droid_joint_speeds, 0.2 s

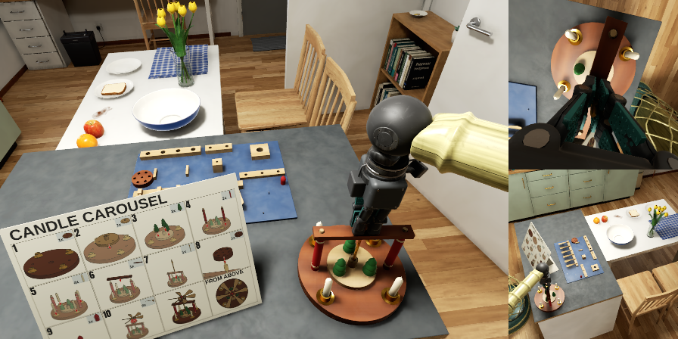R joints 138 84 38 129 91 84 -43, 519 -441 190, 0 0 -100, -100 8 0, 6. Torso joints 742. Base. Camera 158 -214 698, 73 -3 -69, -8 -100 -4

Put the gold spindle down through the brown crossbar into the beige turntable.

[0.00, 0.00, 0.00, 0.00, 0.00, 0.00, 0.00, 0.96, 0.000, 0.000, 0.000, 0.00]
